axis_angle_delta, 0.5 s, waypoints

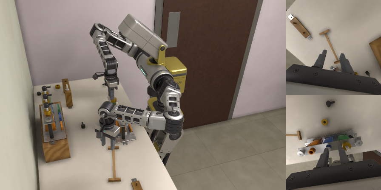R 299 -15 1052, 0 0 -100, 3 -100 0, 30. L 402 345 1023, 0 0 -100, 66 -75 0, 42. Base. Camera 600 1325 1983, -29 -78 -56, -95 33 3

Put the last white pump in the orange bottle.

right position: 12.8 -15.7 -0.1; rotation: -0.02 0.02 1.00 7.9
left position: 0.0 0.0 0.0
base: 0.0 0.0 0.0
